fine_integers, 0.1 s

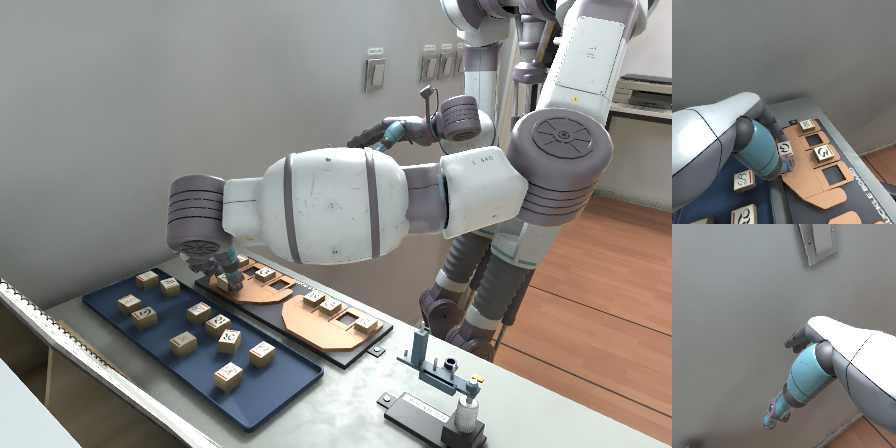R 335 -85 145, 82 -3 -58, -4 -100 0, 119, tips 21 -14 152, 30 130 154, 6 130 155. L 680 283 40, -37 -28 -89, -61 80 0, 12, tips 21 -34 153, 24 -79 154, 9 -53 89. Base. Camera 684 1030 474, -23 -88 -41, -97 23 4
33537,-8468,14499,27741,-513,14392,11900,2130,-1360,15190,2994,12960,15360,575,13027,15451,68041,28283,3975,8549,-25400,2120,1197,2125,-3394,15285,2356,-7917,15431,880,-5345,8910,0,0,0

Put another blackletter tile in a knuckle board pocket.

33528,-8469,14507,27741,-515,14395,11900,2124,-1353,15192,2996,12954,15362,572,13022,15453,67994,28369,5275,8553,-25403,2126,0,2224,-4476,15096,2492,-6967,15153,880,-5346,8510,4,-3,1
